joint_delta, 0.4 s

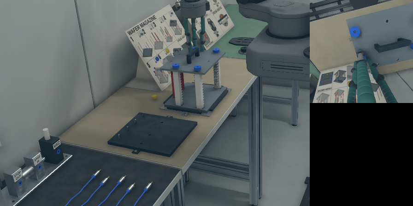R joints 28 -2 35 119 -8 30 118, 492 -219 178, 0 0 -100, -48 88 0, 40. Torso joints 935. Base. Camera -256 1419 841, 46 -77 -45, -88 -46 -10

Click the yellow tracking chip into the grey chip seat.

R493472453467476593407500
